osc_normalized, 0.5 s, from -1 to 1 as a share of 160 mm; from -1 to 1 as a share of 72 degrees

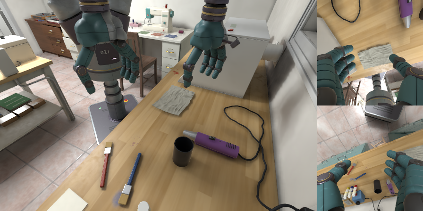R 661 -82 1078, 1 0 -100, -23 97 0, 128, tips 0 -86 232, 37 70 234, 0 70 234, -37 70 234. L 745 302 1042, -1 0 -100, 23 -97 0, 130, tips 0 87 232, 37 -72 235, 0 -72 235, -37 -72 235. Camera 1205 -162 1384, -67 36 -65, 47 88 1

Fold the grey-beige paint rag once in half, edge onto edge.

[-0.170, 0.561, -0.161, -0.001, -0.004, 0.088, 0.13, 0.000, 0.099, -0.003, 0.000, -0.112, 0.000, 0.000, -0.112, 0.000, 0.000, -0.112, 0.000, -0.042, -0.044, -0.204, -0.005, 0.005, 0.086, 0.11, 0.000, -0.092, -0.002, 0.000, 0.113, 0.000, 0.000, 0.113, 0.000, 0.000, 0.113, 0.000]
